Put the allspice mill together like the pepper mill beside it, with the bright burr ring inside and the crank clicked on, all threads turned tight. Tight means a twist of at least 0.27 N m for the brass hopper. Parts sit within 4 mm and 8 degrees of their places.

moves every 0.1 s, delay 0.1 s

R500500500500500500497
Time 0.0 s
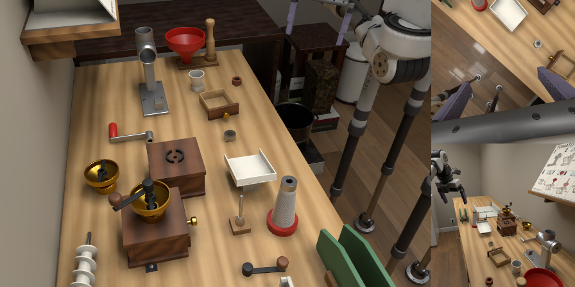C541 R558604465483594471408496539110e588603551

R498502497499500499500e503497500
R496505492498499497487e507493501
R489511482496498497500e498494498
R480519471495496499484e481501494
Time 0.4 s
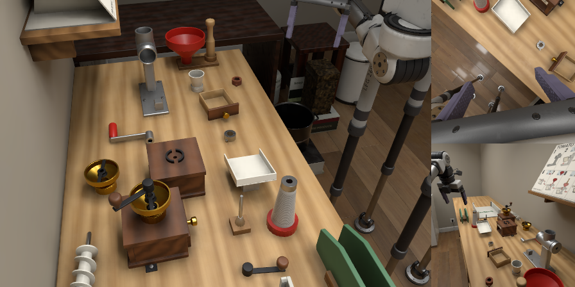C541 R557606463486594469407499538097e590602551

R473525462495495501500
R471527458494495502488
R471527457494495502500
R470527457494495502489
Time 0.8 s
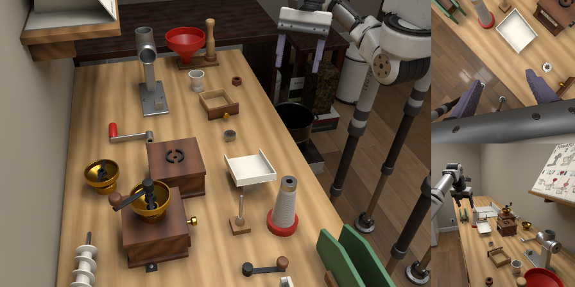C541 R546616446488591460405501531074e578603547

R470528456494495503500
R470528456494495503488
R470528456494495503500
R470528456494495502489
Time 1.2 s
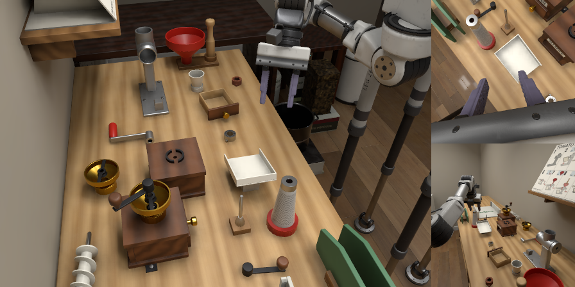C541 R533628427490587452403501523051e562608539

R470528456493494502500
R470527457493494503493
R474526460495495503500
R479525464496497502500
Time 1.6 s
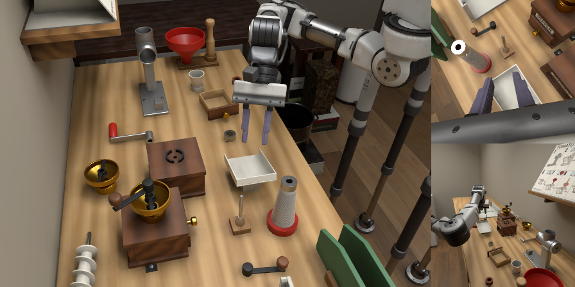C541 R521640408492582443401501515032e548616527

R485521472497498501500
R492516482
R497510490
hold
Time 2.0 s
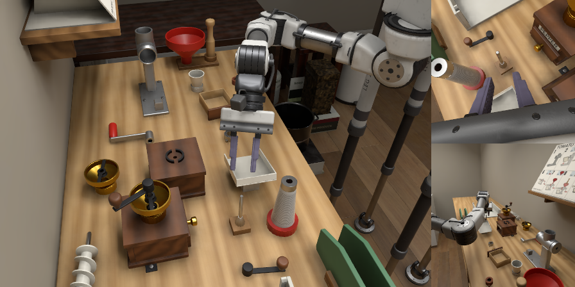C541 R515648398493580441401500512032e541621519

hold
R500501499
R499508492
R499517484
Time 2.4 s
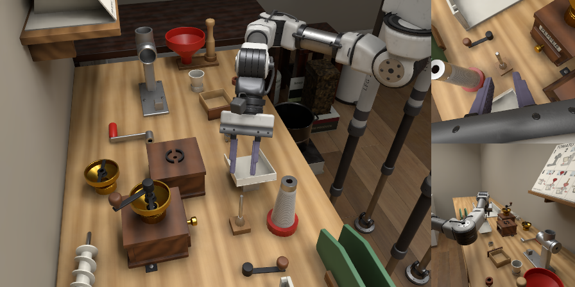C541 R515649397493580441401500512032e540621518

R499524477
R498526474
R498525476
R499522480
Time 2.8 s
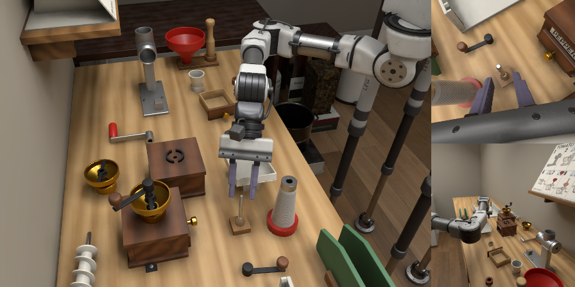C541 R515660387493580441401500512032e536625511

R499517485
R499513489
R499507494
hold
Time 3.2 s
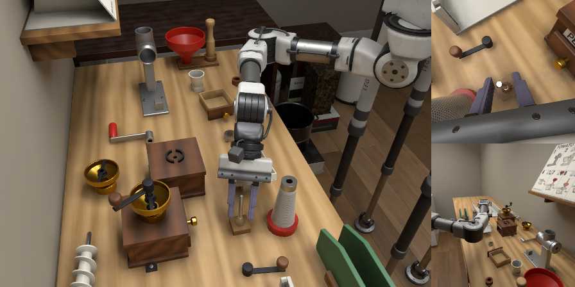C541 R514667381493580441401500512032e533628505

R500500500
hold
R500500500500500499468
hold
R500500500500500500500
hold
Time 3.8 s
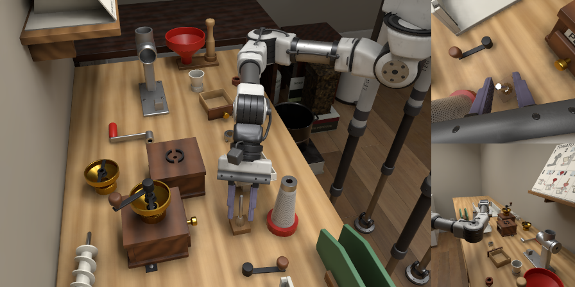C541 R514667380494580441401501512030e533628504

hold
hold
hold
hold
